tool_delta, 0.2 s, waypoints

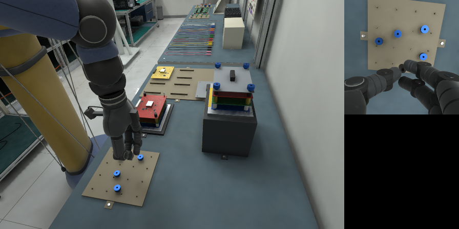R -151 418 363, 0 100 1, 17 -1 98, 0, tips 0 -12 176, 15 13 179, -15 5 176. Base. Camera 538, -4 62 78, 100 7 0

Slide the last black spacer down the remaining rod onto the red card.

R496550496499502499501t500507497i500490496m500500500
